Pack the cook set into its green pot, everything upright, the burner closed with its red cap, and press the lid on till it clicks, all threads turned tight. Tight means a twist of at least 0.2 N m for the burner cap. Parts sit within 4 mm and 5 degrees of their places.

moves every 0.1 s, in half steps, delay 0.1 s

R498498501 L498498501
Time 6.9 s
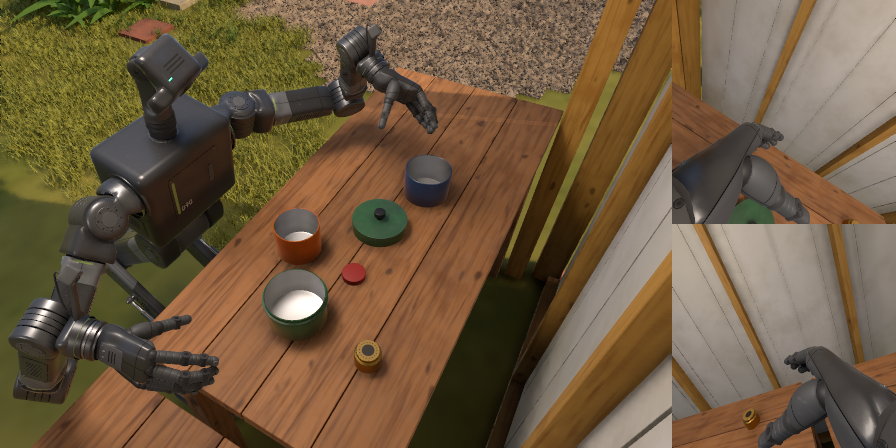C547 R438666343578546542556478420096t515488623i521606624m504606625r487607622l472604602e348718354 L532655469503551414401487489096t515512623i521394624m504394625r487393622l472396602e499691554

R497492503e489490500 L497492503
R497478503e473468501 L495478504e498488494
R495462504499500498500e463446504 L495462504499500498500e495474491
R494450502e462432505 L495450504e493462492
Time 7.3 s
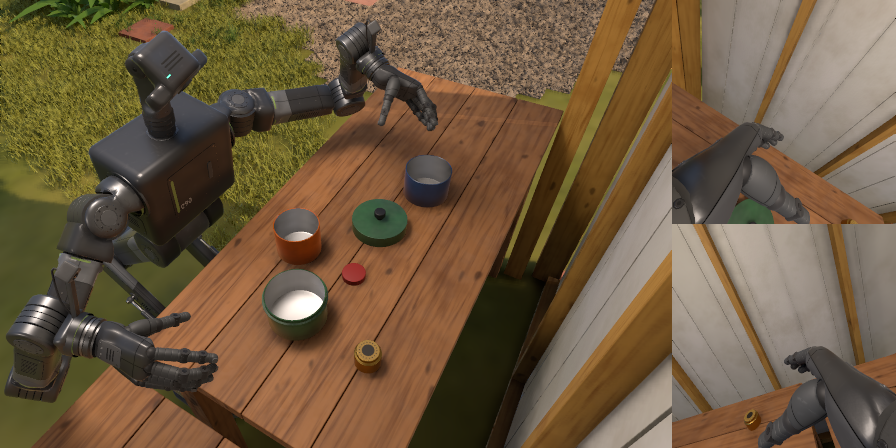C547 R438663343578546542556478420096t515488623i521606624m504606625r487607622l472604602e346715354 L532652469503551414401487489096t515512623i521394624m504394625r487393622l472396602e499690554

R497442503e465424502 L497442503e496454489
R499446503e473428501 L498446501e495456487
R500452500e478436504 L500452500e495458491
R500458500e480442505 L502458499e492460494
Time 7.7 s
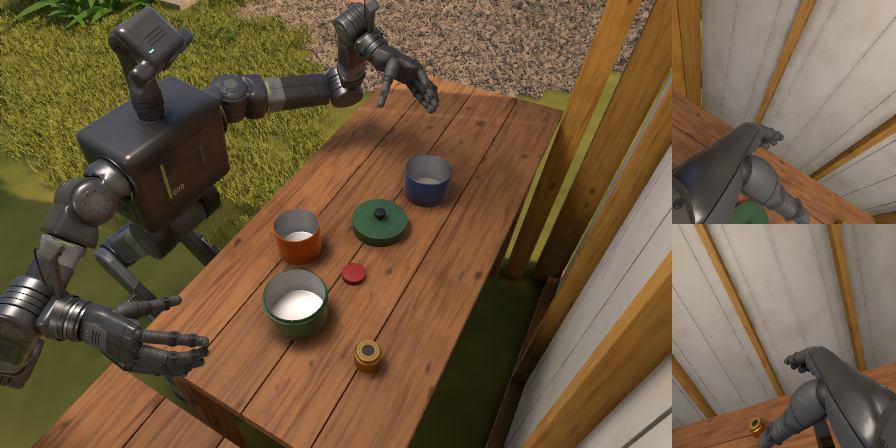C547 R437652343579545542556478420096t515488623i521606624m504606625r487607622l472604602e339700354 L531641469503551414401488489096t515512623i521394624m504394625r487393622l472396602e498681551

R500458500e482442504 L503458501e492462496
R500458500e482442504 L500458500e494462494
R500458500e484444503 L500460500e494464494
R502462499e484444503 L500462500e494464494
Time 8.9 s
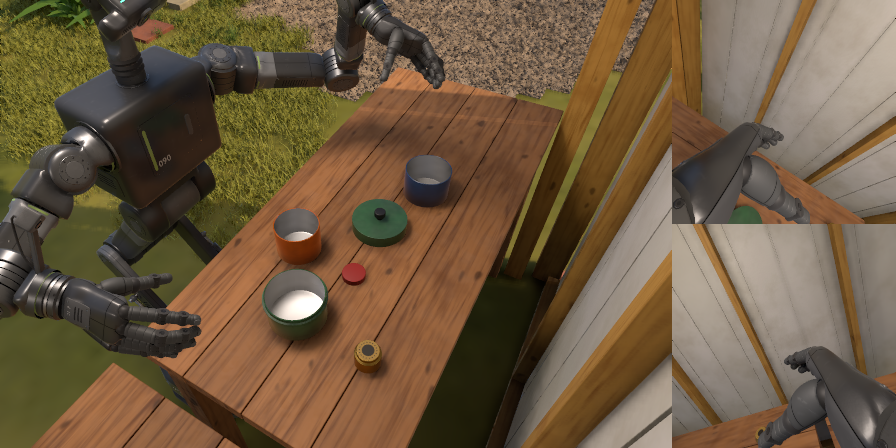C547 R438637343578546543556479420096t515488623i521606624m504606625r487607622l472604602e330674356 L532626469503551414401487489096t515512623i521394624m504394625r487393622l472396602e495666548

B494506500
B484517500
B475528500
B470534501
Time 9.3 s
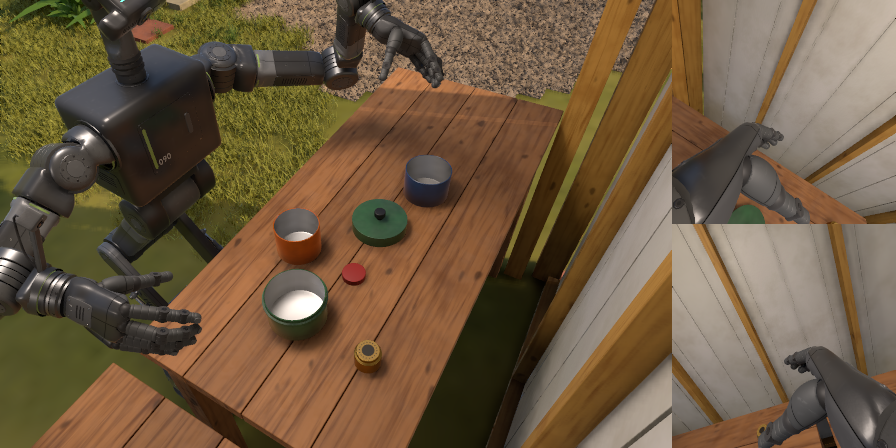C547 R437638346578545543556479420096t515488623i521606624m504606625r487607622l472604602e329674360 L531627472502552414401487489096t515512623i521394624m504394625r487393622l472396602e494666552

B472532501
B480523500
B491510500
hold
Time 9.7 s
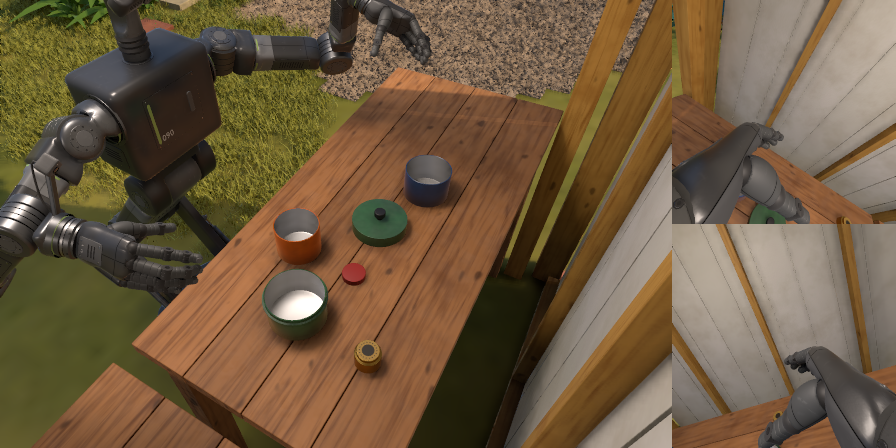C547 R434635368578546542556477420096t515488623i521606624m504606625r487607622l472604602e327674377 L528626494503550414401487489096t515512623i521394624m504394625r487393622l472396602e491666570

hold
hold
hold
hold
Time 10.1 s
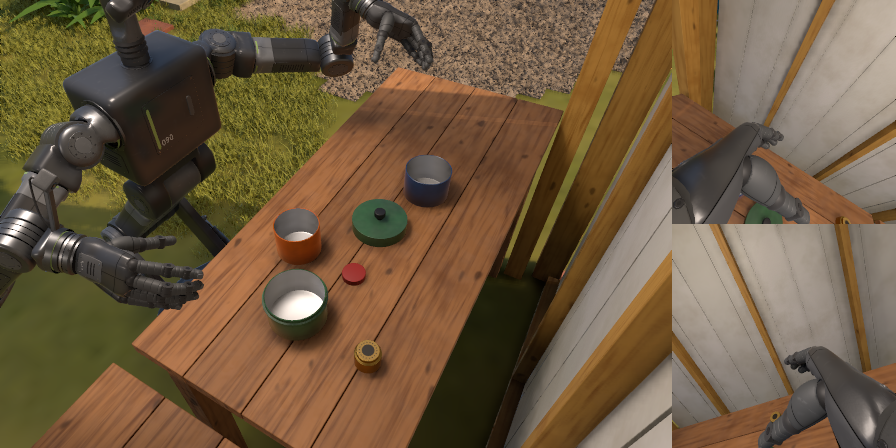C547 R435638362578545543556479420096t515488623i521606624m504606625r487607622l472604602e327675377 L529626488503552414401487489096t515512623i521394624m504394625r487393622l472396602e492666569

hold
hold
hold
hold
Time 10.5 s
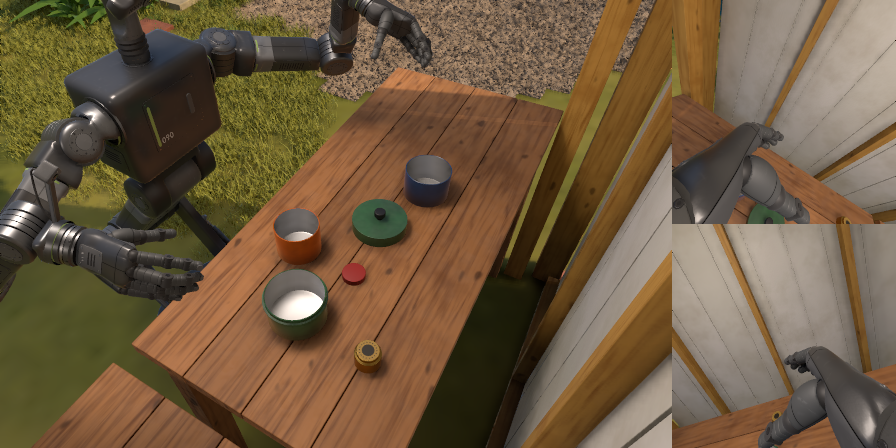C547 R434637364578546543556478420096t515488623i521606624m504606625r487607622l472604602e327674377 L529626491503551414401487489096t515512623i521394624m504394625r487393622l472396602e491666570

hold
Lt500501500i500498500
Lt500507497i500492496m500495498r500498499
Lt498515492i500486492m500487492r500491495l500495497
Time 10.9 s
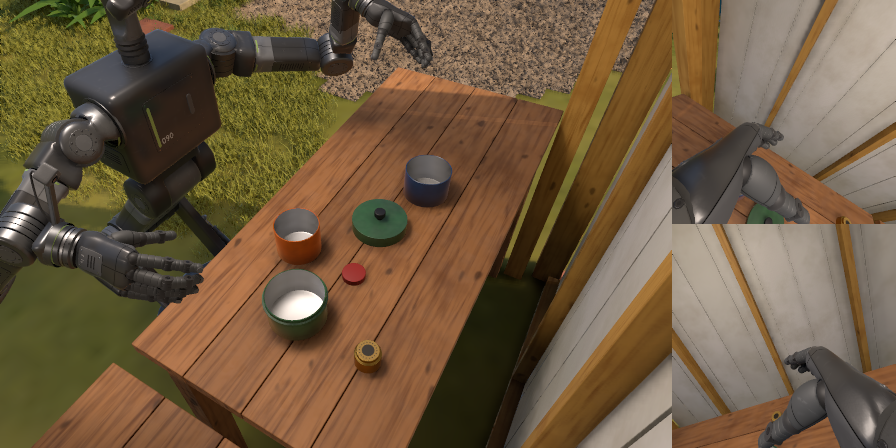C547 R434637364578546543556478420096t515488623i521606624m504606625r487607622l472604602e327674377 L529626490503551414401487489096t515512623i521394624m504394625r487393622l472396602e491666570

Lt500520488i500480487m500484489r500488492l499491494
Lt499517487i500481485m500485488r500480486l498484486
Lt501511490i500488490l498484484
Li500494493m500491493
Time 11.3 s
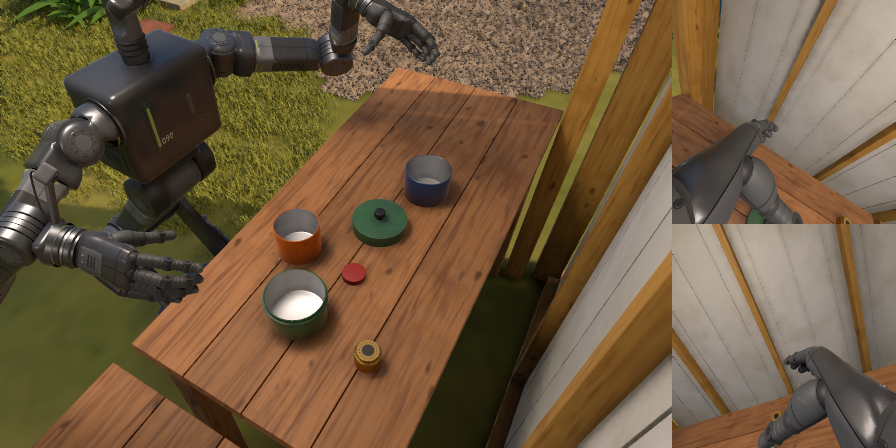C547 R434637364578546543556478420096t515488623i521606624m504606625r487607622l472604602e327674377 L529626490503551414401487489096t514533610i521374611m504376613r487376611l471385594e491666570

Lr500496496
Ll499495495
L501504502502500499500t500496504i500502502m500502502r500504503l500500501
L505514502506502500500t500493504i500504503m500503501
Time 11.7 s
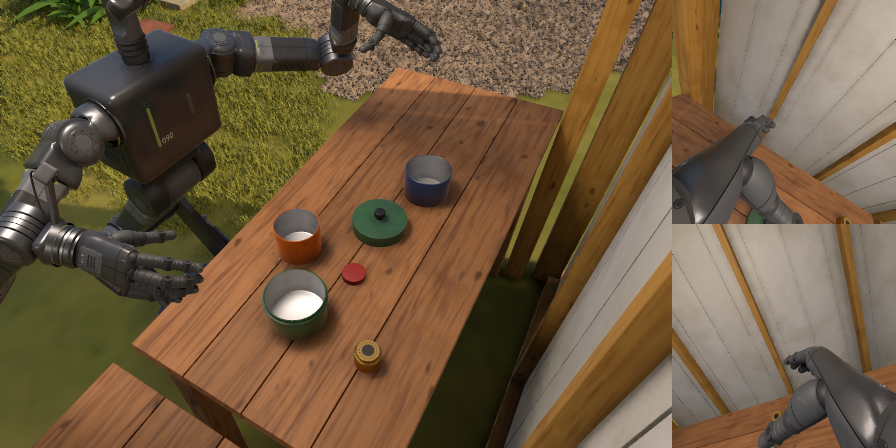C547 R434637364578546543556478420096t515488623i521606624m504606625r487607622l472604602e327674377 L529626490503551414401487489096t515536607i521371607m504370608r487370605l470377585e491666570

L510530503511504500500t500498501i500502502m500502502r500502502l500501501
L516546503517508500500t500497502i500502501m500501501r500501501l500501501
L522564503525510500500t500488507i500507504m500504502
L529580503531512498500t500499502i500500501m500501501
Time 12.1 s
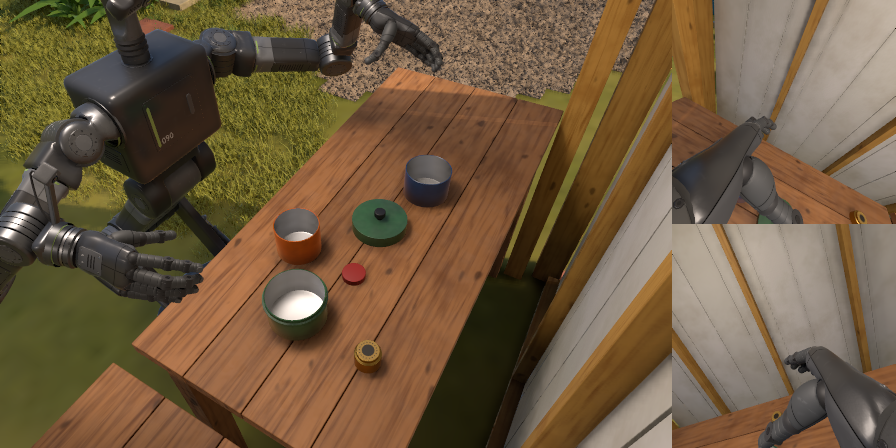C547 R434637364578546543556478420096t515488623i521606624m504606625r487607622l472604602e327674377 L531634491499559420401488492096t515531610i521374610m504372610r487373608l470378587e491667571

L530590502535512496500t500494504i500504503m500503502
L530592502535514496500t500506497i500498500m500500502l500499500
L530594502537514496500t500499501i500503502m500501501
L530594502537514496500t500505497i500498499
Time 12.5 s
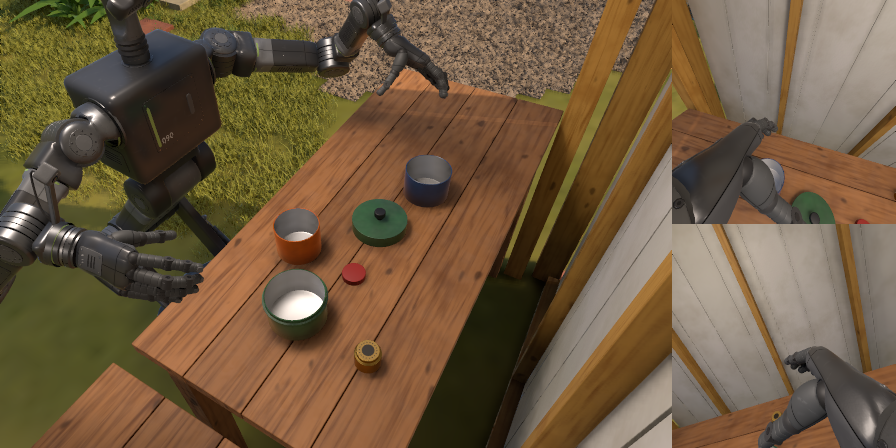C547 R434637364578546543556478420096t515488623i521606624m504606625r487607622l472604602e327674377 L538657492493580440400492500096t515528613i521376612m504375613r487374609l470378588e489670572

L528596501536514494500
L528596501535514492500
L530598500535514492500t500502499l500499499
L530598502535512492500
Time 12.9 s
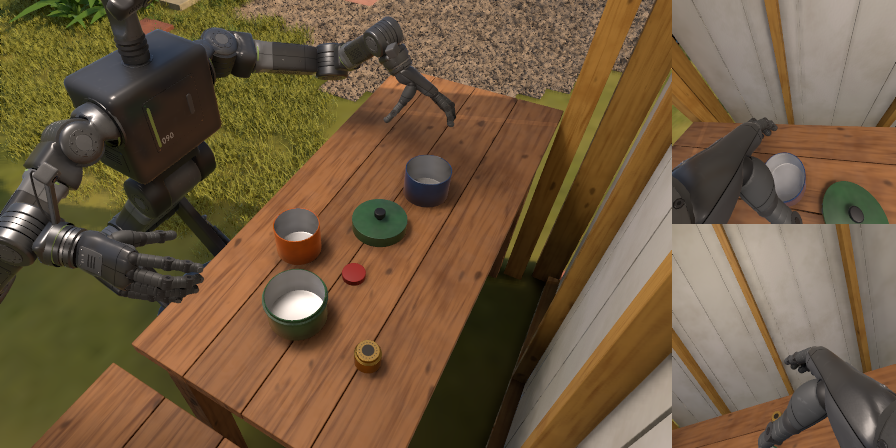C547 R434637364578546543556478420096t515488623i521606624m504606625r487607622l472604602e327674377 L544675492492591460400495508096t515531612i521375612m504375613r487374609l471380589e489673571

L528596501535512490500
L526594502534514488500
L523588500532514489500
L522576501528510490500e500510487
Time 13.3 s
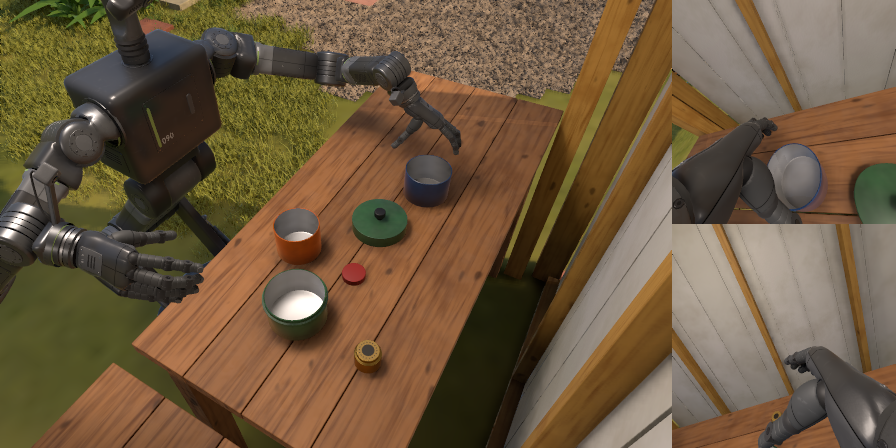C547 R434637364578546543556479420096t515488623i521606624m504606625r487607622l472604602e327674377 L550696494496599486401498517096t515532611i521375612m504375613r487374609l470379588e489677568

L515556501521508493500
L511538502513506493500
L507520502507502495500
hold
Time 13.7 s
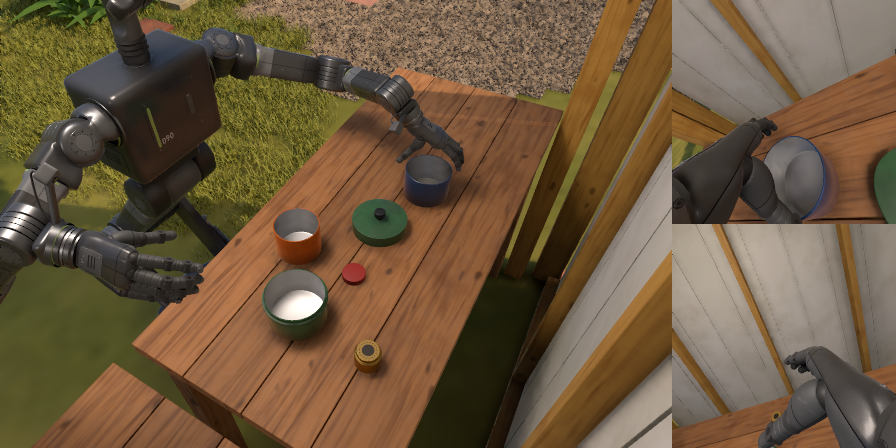C547 R435637364578546543556479420096t515488623i521606624m504606625r487607622l472604602e327674377 L553708494501600499403501522096t515532611i521375612m504375613r487374609l470379588e489678566

L499500503
hold
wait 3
L499496503
hold
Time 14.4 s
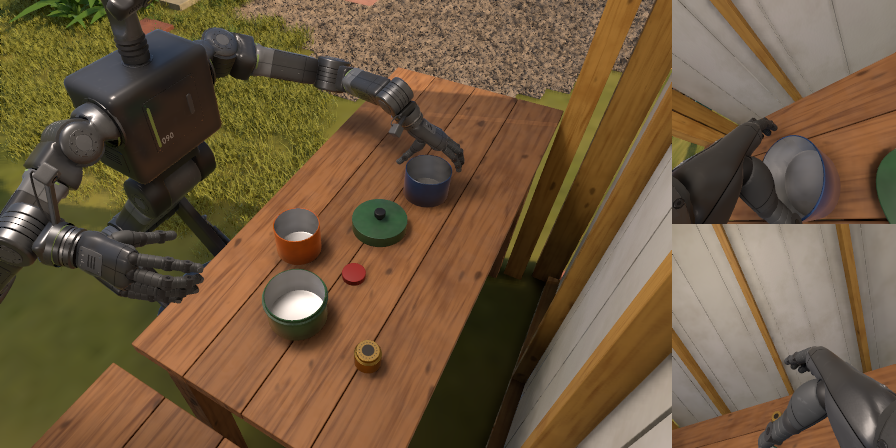C547 R434637364578546543556479420096t515488623i521606624m504606625r487607622l472604602e327674377 L553708494501600500402501522096t515532611i521375612m504375613r487374609l470379588e489679565

hold
hold
L501504502
L501512504500502500500
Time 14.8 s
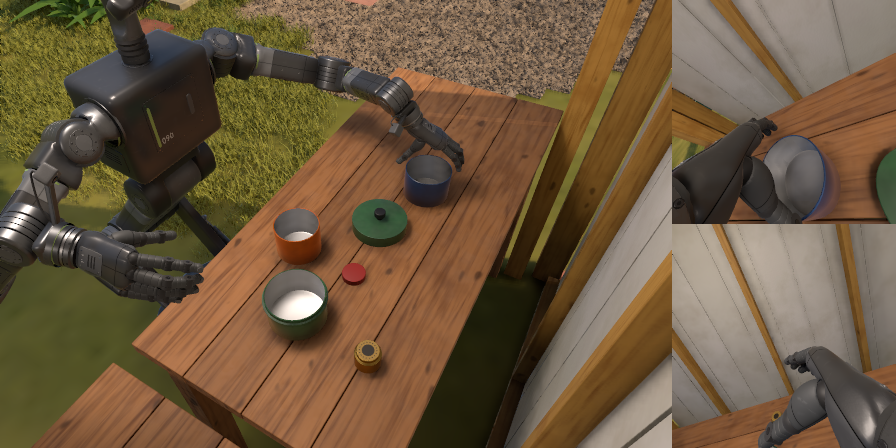C547 R434637364578546543556479420096t515488623i521606624m504606625r487607622l472604602e327674377 L553708494501600500402501522096t515532611i521375612m504375613r487374609l470379588e489679566

L501520504
L501522504
L501518502
L499514503
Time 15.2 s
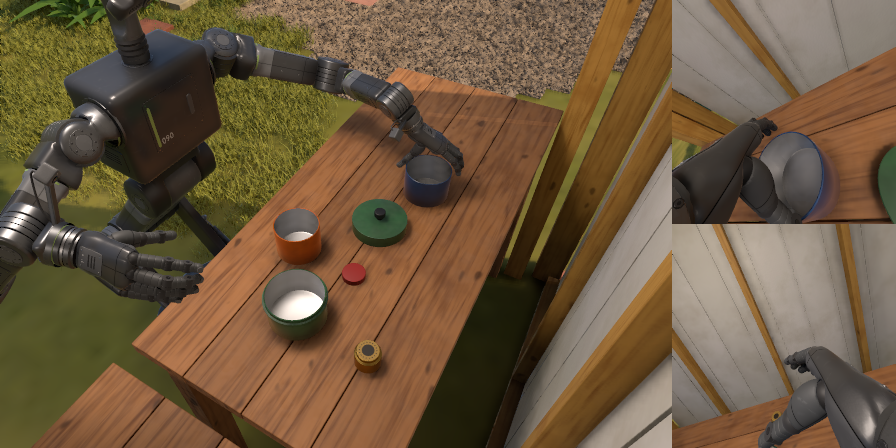C547 R435637364578546543556479420096t515488623i521606624m504606625r487607622l472604602e327674377 L554712495501600500403501523096t515532611i521375612m504375613r487374609l470379588e488680566

L498508501
hold
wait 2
Lt500494504i500506505m500505504r500506505l501505505
Lt500489507i500512509m500510508r500511508l501510510
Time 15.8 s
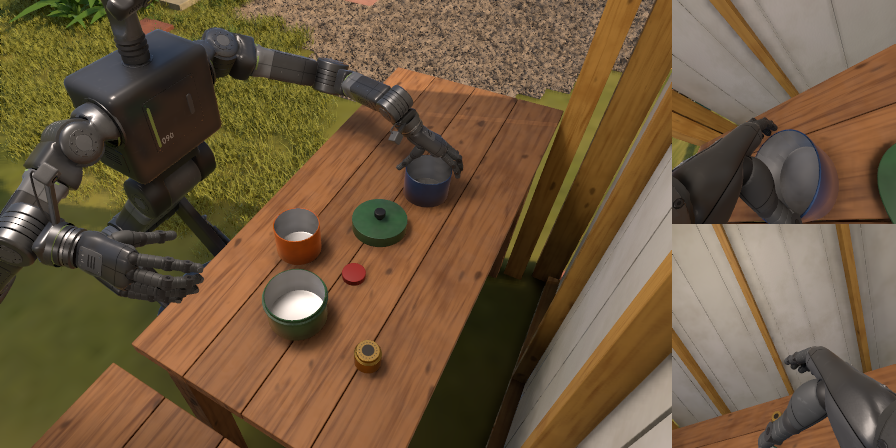C547 R434637364578546543556479420096t515488623i521606624m504606625r487607622l472604602e327674377 L554714495501600500403501523096t515532611i521375612m504375613r487374609l470379588e488681566

Lt500488507i500513509m500511508r500513509l501511510
Lt500494504i500515508m500512508r500513508l501511508
Lt500505497i500503501m500512506r500512505l501510507
Lt500494502i500511504m500503500r500504502l500503502
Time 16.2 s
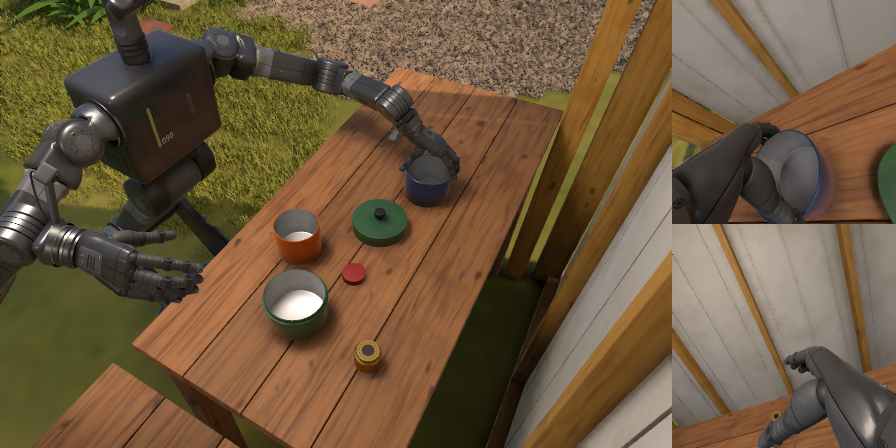C547 R434637364578546543556478420096t515488623i521606624m504606625r487607622l472604602e327674377 L554713495501600500403501523096t515525616i521384619m504385621r487387618l472390599e488681566

L499502503t501476508i499516504m500503498r500502501
Lt502460512i499521506m500504499r500497499
Lt502462510i499519505m500506500r500504501
Lt502459508i499524507m500511503r500506502l500501501
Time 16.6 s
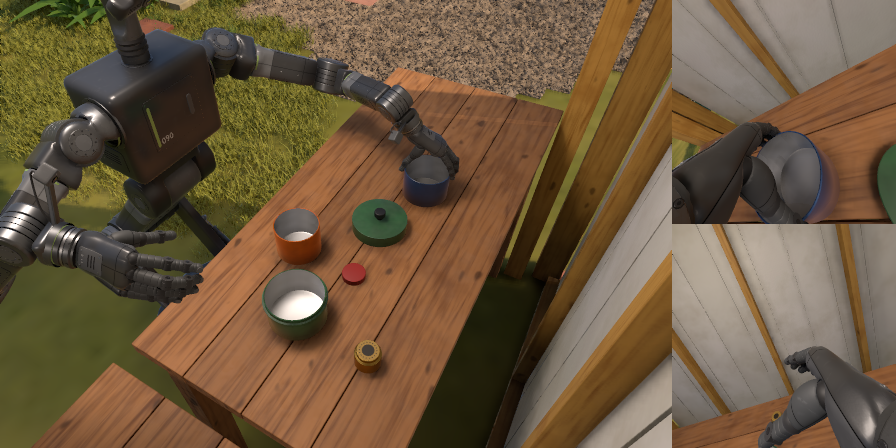C547 R434637364578546543556478420096t515488623i521606624m504606625r487607622l472604602e327674377 L554713495501600500403501523096t515523617i521389621m504388621r487391620l472395602e488681566

Lt501461507i499526507r501506502
Lm501513503
Lt499462506i499528507r501507502
L500498500
L500492500
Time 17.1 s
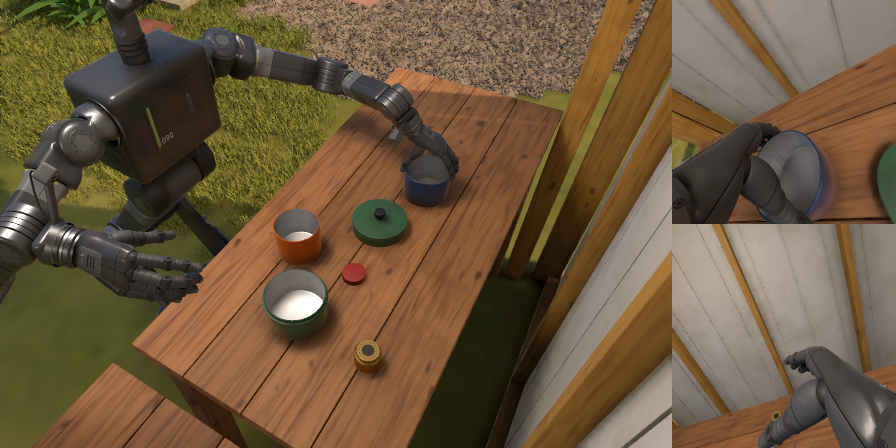C547 R434637364578546543556478420096t515488623i521606624m504606625r487607622l472604602e327674377 L554713495500600500403500523096t517521619i522386620m504387622r487391620l472397603e488681566

L495480493499502498500t497463506
L488462485499504498500
L476446474499508498500
L466432463499512498500t495464505r501508502
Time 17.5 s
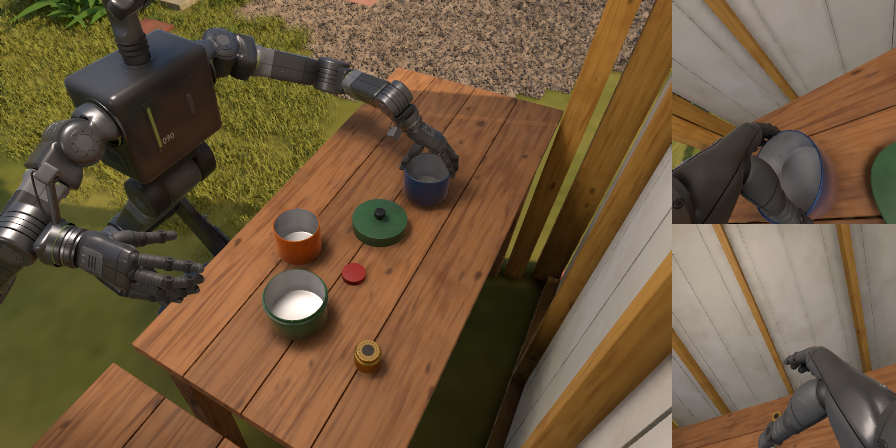C547 R435637364578546543556479420096t515488623i521606624m504606625r487607622l472604602e327674377 L552709492501600500403501525096t517520620i522386620m504387622r487390620l472397603e488680565

L456426452500516500500
L449422444500518500500
L442428438500518500500
L441434434500520500500
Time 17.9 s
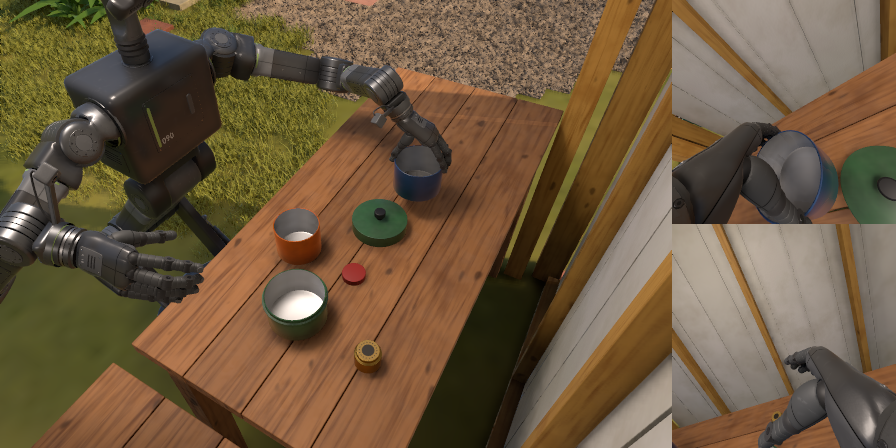C547 R435637364578546543556479420096t515488623i521606624m504606625r487607622l472604602e327674377 L543694482501600499407501536096t516520620i522386620m504387622r487390620l472397603e491676560

L438448433500520500500e513478451
L435460429500520500500t495465505i498529507m501514502r502509502e510482450
L431472424501520502500
L428484421501520502500
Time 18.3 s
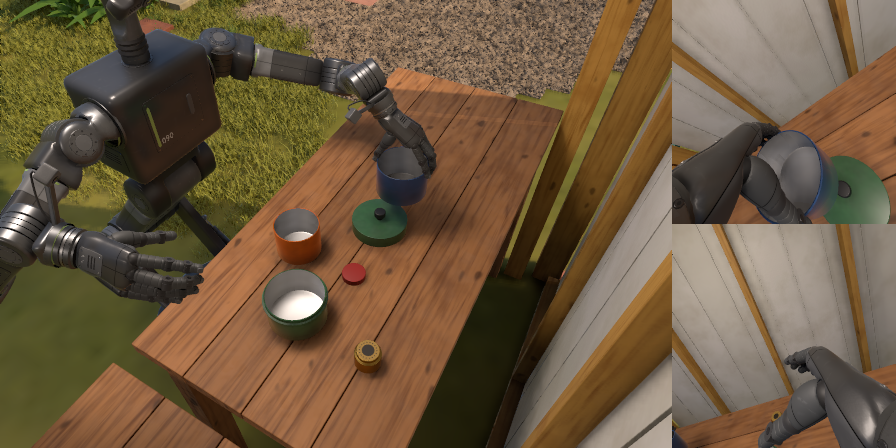C547 R435637364578546543556479420096t515488623i521606624m504606625r487607622l472604602e327674377 L528684465501600500414501550096t515520620i522386620m504387622r487390620l472397603e494672546

L425490420500520500500
L425494420498520501500
L425494420498520501500
L427494419500520500500
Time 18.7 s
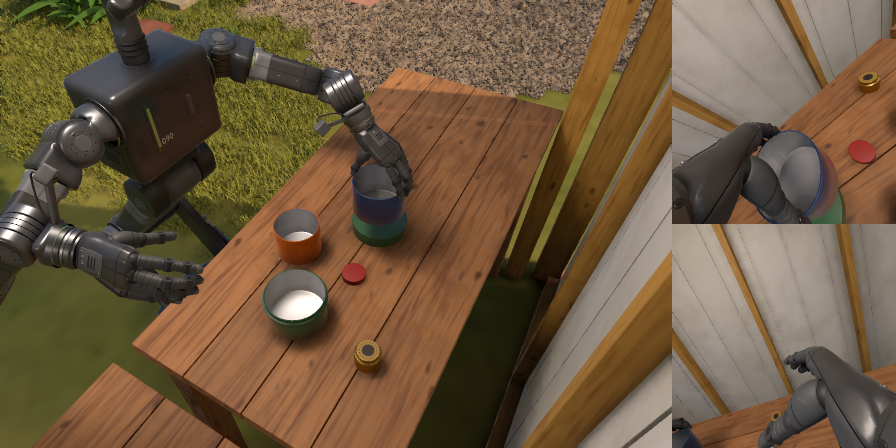C547 R434637364578546543556479420096t515488623i521606624m504606625r487607622l472604602e327674377 L514683449500600500421500561096t515520620i522386620m504386622r488390620l472397603e493672536

L425494418500520500500e488490430
L425494420498520501500
L425494420498520501500t495466505m502514502
L427494419500518500500
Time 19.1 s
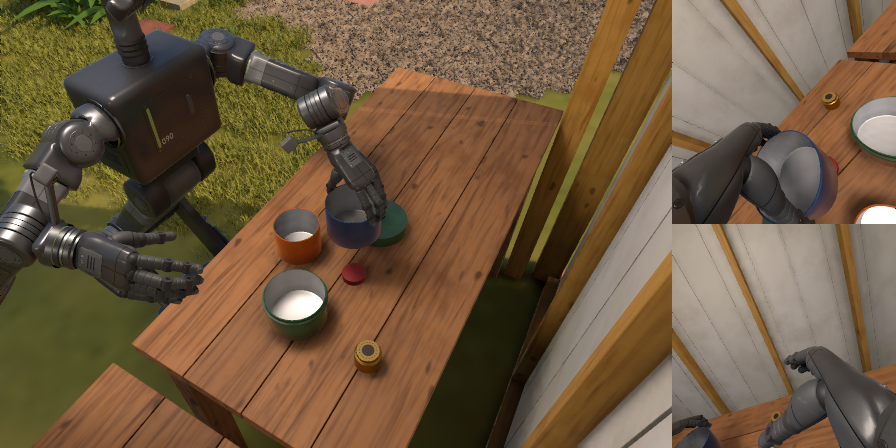C547 R434637364578546543556479420096t515488623i521606624m504606625r487607622l472604602e327674377 L499683431500600500431500572096t515520620i522386620m504386622r488390620l472397603e491671521

L427500419500518500500
L428504421498520501500
L426510422498520501500
L429512423497520499500
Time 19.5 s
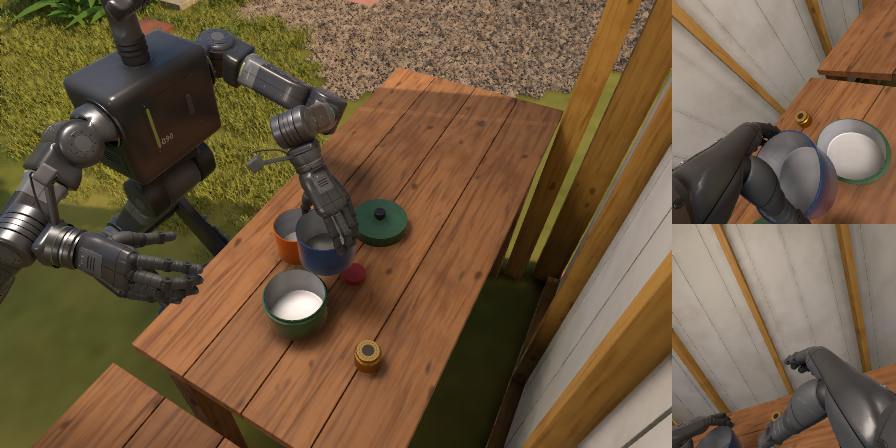C547 R434637364578546543556479420096t515488623i521606624m504606625r487607622l472604602e327674377 L483684414500600500441500581096t514520619i522386620m505386621r488390620l472397603e485670506

L435514429499518498500e466482446
L443514439500516500500t496467506i498530508r502510503e477466457
L457510456498510501500e485466469
L471506472498508501500e491474480
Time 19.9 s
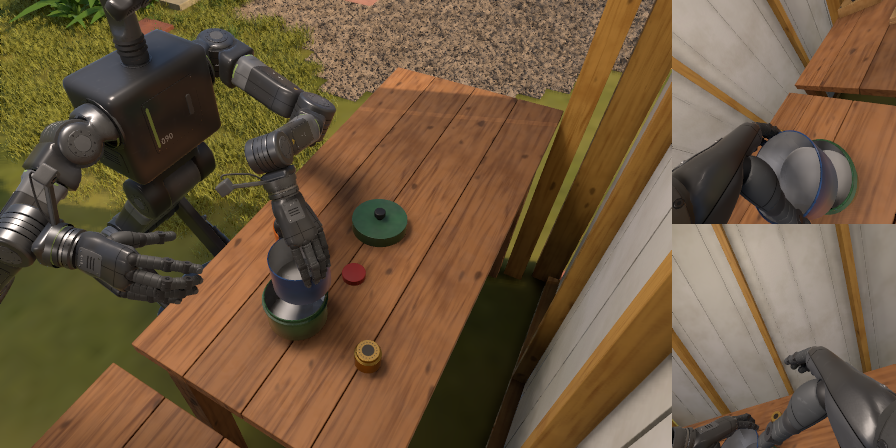C547 R434637364578546543556479420096t515488623i521606624m504606625r487607622l472604602e327674377 L470687399500600500452500588096t514521619i522386620m505387622r488390620l472397603e478666494

L485500486e493484487
Lt498466506i497528507m500512502r501510503e495492493
L499496503
Lt500466507r501510503
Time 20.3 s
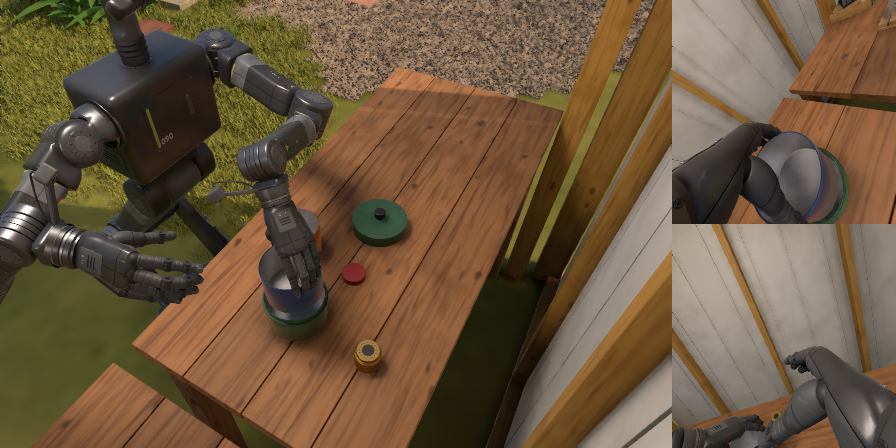C547 R434637364578546543556479420096t515488623i521606624m504606625r487607622l472604602e327674377 L468688396500600500454500589096t513522619i522387621m505388622r488391621l472397603e476663492

hold
Lr502511503
hold
L499494504
hold
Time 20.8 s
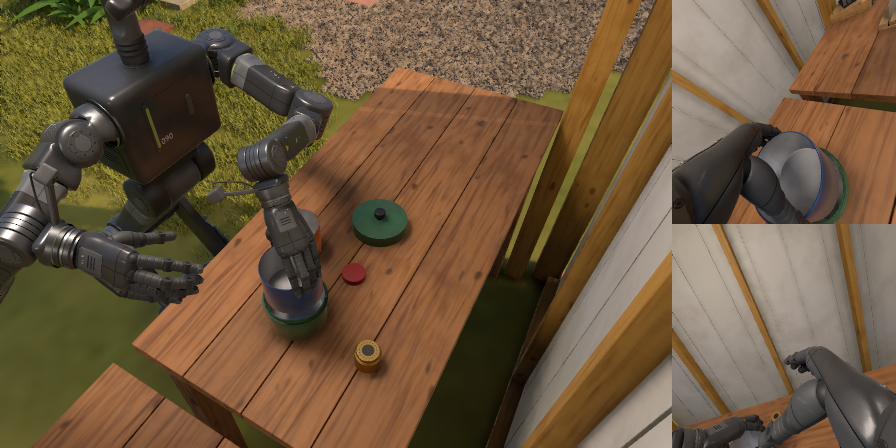C547 R434637364578546543556479420096t515488623i521606624m504606625r487607622l472604602e327674377 L468688396500600500454500589096t515522619i522387621m504388622r488392621l472397603e476663492

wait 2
L501506504e503498501
L503518503499500503500e506498504
L503536503e508498510
L501548502e508494510
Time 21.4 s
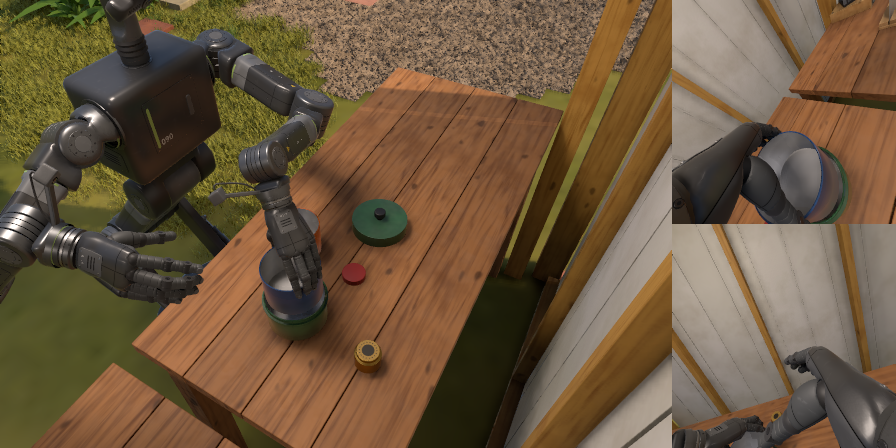C547 R434637364578546543556479420096t515488623i521606624m504606625r487607622l472604602e327674377 L468690396499600500454500589096t515522619i522387621m504388622r488392621l472397603e477663493

L499558503e510488509
L499560503e505500507
L501550504t499466507i497527507e499514504
L499542503e496520501
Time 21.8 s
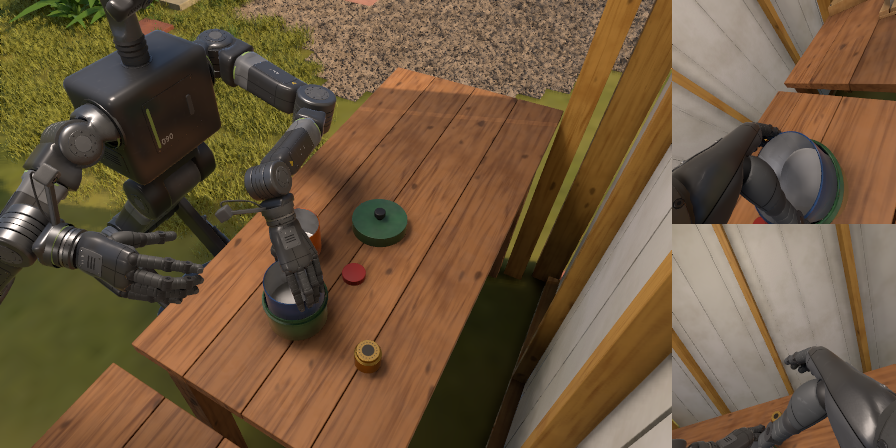C547 R434637364578546543556479420096t515488623i521606624m504606625r487607622l472604602e327674377 L468702396499600499454500589096t515522619i522387621m504388622r488392621l472397603e479662495

L499528504e497514499
L499516503
L499504503
hold
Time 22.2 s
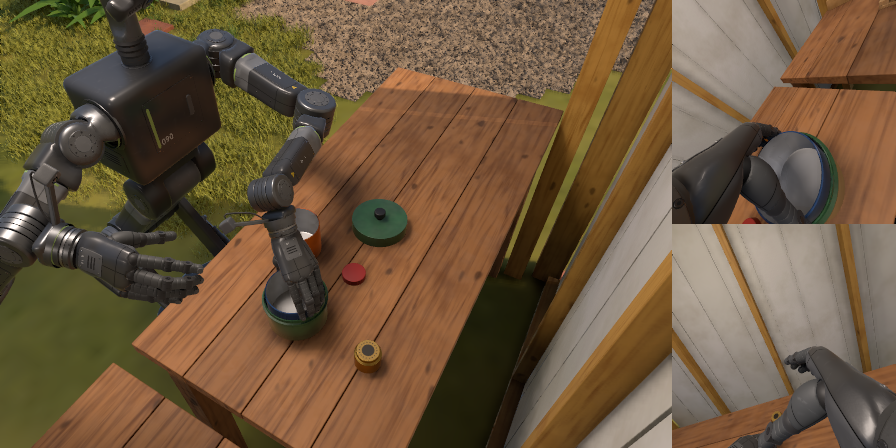C547 R434637364578546543556479420096t515488623i521606624m504606625r487607622l472604602e327674377 L468710396499600499454500589096t516522619i521387621m504388622r488392621l472397603e479665495

hold
hold
Lt500480506i498514505m501506501r501505501
Lt501500500i500501500m500501500r500500501
Lt500501499i500499499m500499499r500499499l500499499
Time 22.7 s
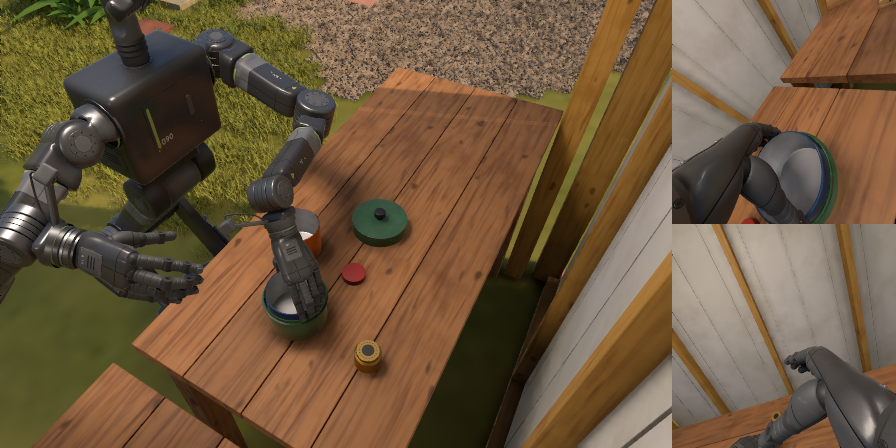C547 R434637364578546543556479420096t515488623i521606624m504606625r487607622l472604602e327674377 L468710396499600499454500589096t517522619i521386621m504388622r488392621l472397603e479665495

Lt499502499i500499499m500498499r500499499l500498499
Lt499502498i500497498m500498498r500498498l500497498
Lt499503498i500497498m500497498r500496498l500497498
Lt499505496i500492494m500492494r500492495l500489491
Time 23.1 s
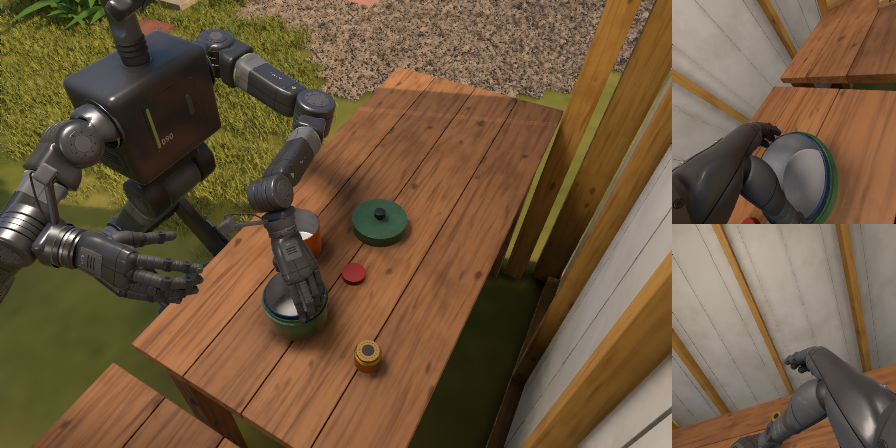C547 R434637364578546543556479420096t515488623i521606624m504606625r487607622l472604602e327674377 L468710396499600499454500589096t516525617i522384619m504386620r487390620l472395602e479665495

Lt498507495i500491493m500489493r500489492
Lt498505496i500493494m500493495l499489491
Lt500502498m500497498r500492494
Li499500499
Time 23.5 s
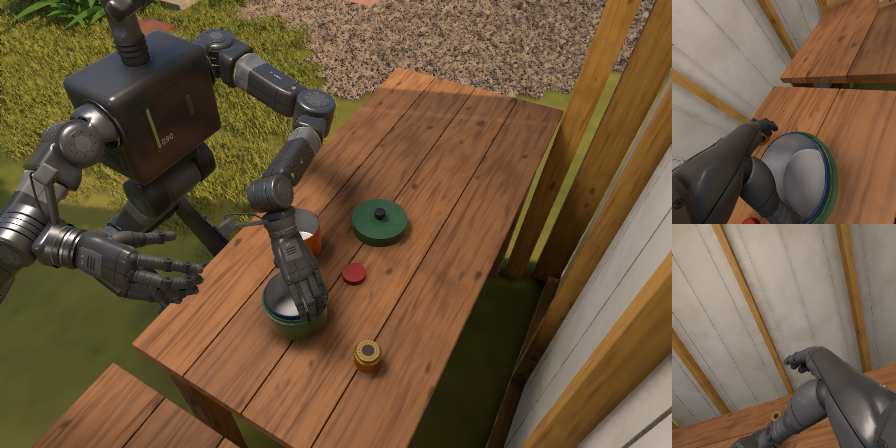C547 R434637364578546543556479420096t515488623i521606624m504606625r487607622l472604602e327674377 L468710396499600499454500589096t514531612i522376612m504376614r487379612l473386595e479665495

Ll499496496
L501496502
L501490502
L498480507498500501500i500500501l499496496
L498472513496500499500
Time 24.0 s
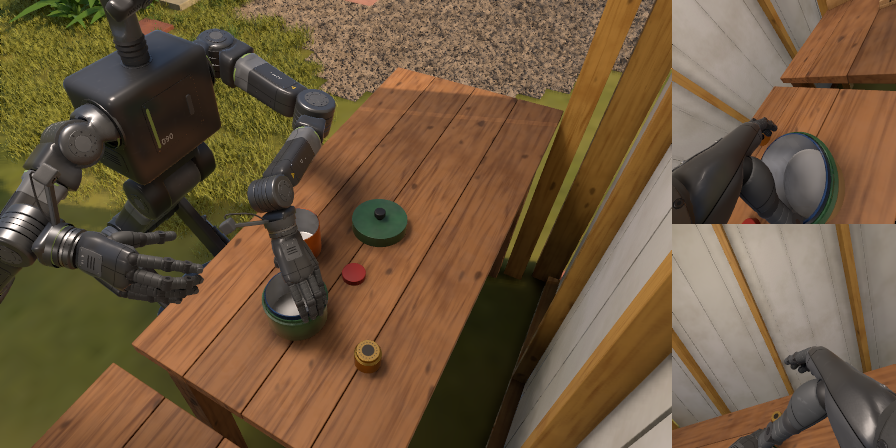C547 R434637364578546543556479420096t515488623i521606624m504606625r487607622l472604602e327674377 L468709396499600499454500589096t516531612i521376612m504376614r487375610l472384594e479665495

L500468530492500496500
L498468549490500495500l499497497
L497472571487500494500l499497497
L495480589487500494500
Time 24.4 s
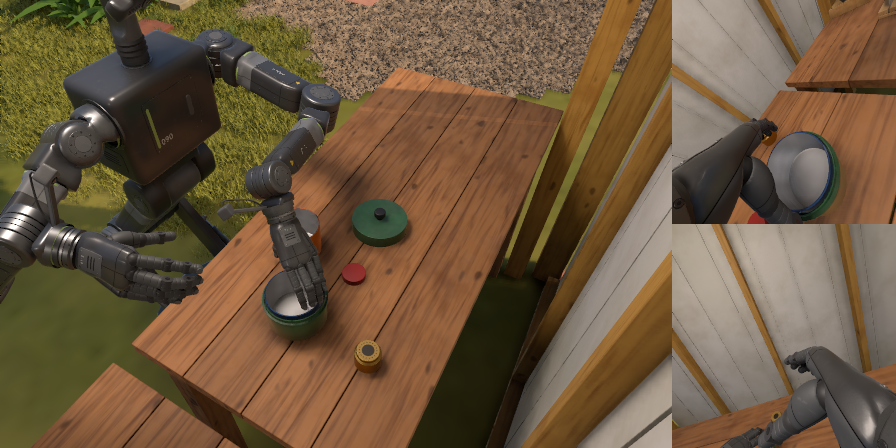C547 R434637364578546543556479420096t515488623i521606624m504606625r487607622l472604602e327674377 L468704401501600494454505589096t516531612i521376613m504376614r487375610l472382592e483664501

L495488601490500495500e539506586
L496494609e536500591
L496502609502500499500
L496510605511500502500
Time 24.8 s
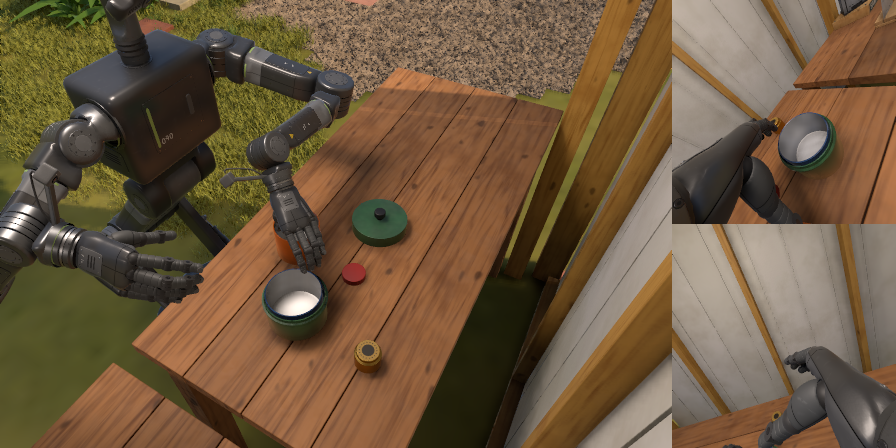C547 R434637364578546543556478420096t515488623i521606624m504606625r487607622l472604602e327674377 L467701421505599486454514588096t516531612i521376613m504376614r487375610l471380590e491665519

L498514592515502505500
L499518577517502507500
L498520560515500505500
L497516541510500505500
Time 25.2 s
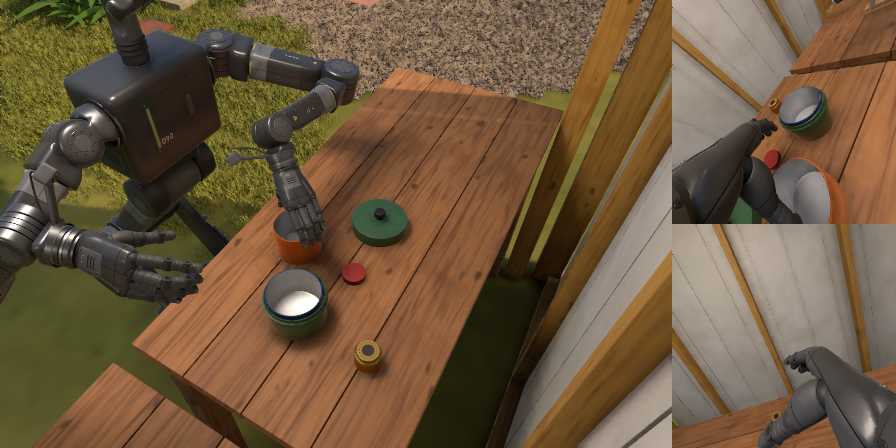C547 R434637364578546543556478420096t515488623i521606624m504606625r487607622l472604602e327674377 L467704440502600494455506589096t516531612i521376613m504376614r487375610l471380590e495666533

L500510523508500504500
L501504510
L501500504
hold
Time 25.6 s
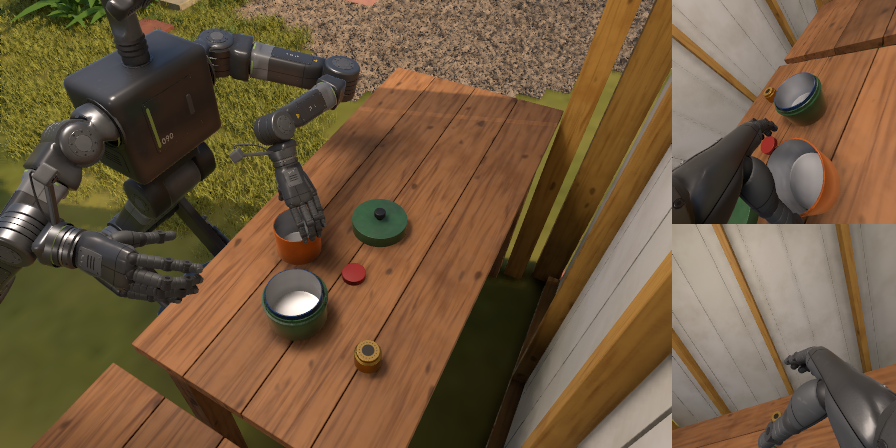C547 R434637364578546543556478420096t515488623i521606624m504606625r487607622l472604602e327674377 L467706446500600500454500589096t516531612i521376613m504376614r487375610l471380590e495666537

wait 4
L501500502
hold
hold
L501498502
L501500502t500497502i500505503m500503502r500503502l501503503
L501508502t500496502i500504502m500501500r500504503
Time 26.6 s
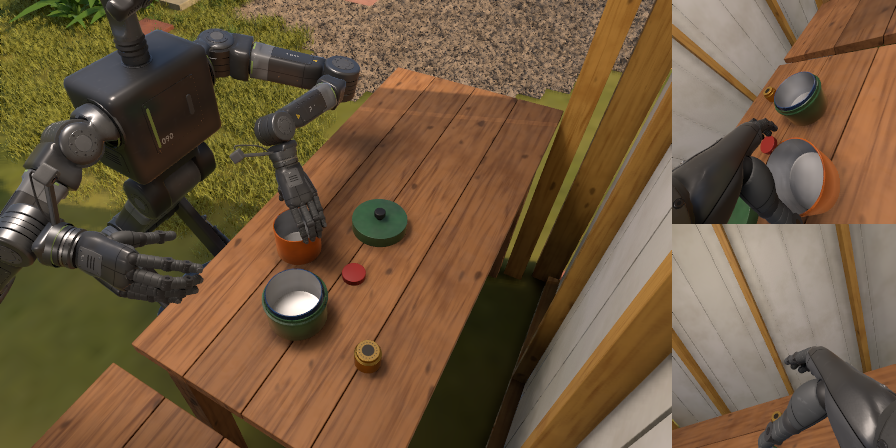C547 R434637364578546543556479420096t515488623i521606624m504606625r487607622l472604602e327674377 L467706446500600500454500589096t516531612i521376613m504376614r487375610l471380590e495666537

L501518502499500498500t500487506i500508504m500504501r500504503
L501524502t500497502i500501501m500502502
L501524502t500493503i500504502m500502501
L501514502t500485506i500509503m500505502e501500502
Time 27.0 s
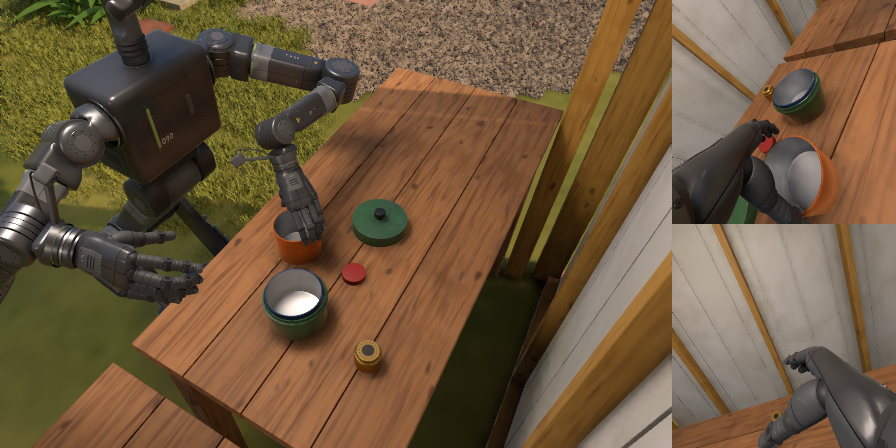C547 R434637364578546543556479420096t515488623i521606624m504606625r487607622l472604602e327674377 L467710446500600500454500589096t515523616i521383616m504379615r487379613l472383593e495668537

Lt500504498i500499500m500500501e500496500
Lt500502499i500498499m500500501r500503502l500503503
Lt500511495i501493497m500498500r500500501l499500500
Lt500505498r500499500l500499499
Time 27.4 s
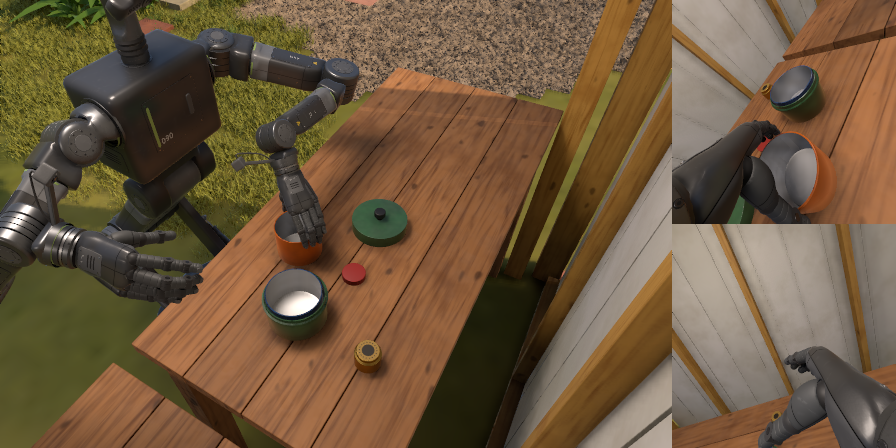C547 R434637364578546543556479420096t515488623i521606624m504606625r487607622l472604602e327674377 L467712446501600500454500589096t515521617i521384617m504381617r488380613l472384593e494668537

L502500499498500501500i500498499l500498498
L503500497
L503498497
hold
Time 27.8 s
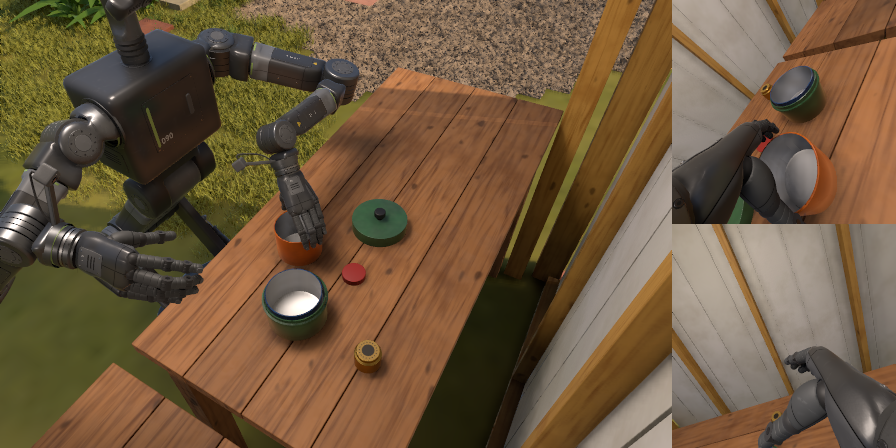C547 R434637364578546543556479420096t515488623i521606624m504606625r487607622l472604602e327674377 L467712445500600499454501589096t515526615i521381615m504380617r487379614l472384594e494669537

hold
hold
Lt504502501i501506505m500509506
L501498502501500502500t504491506i501516506m500514505
Lt502482508i501517506m500515504
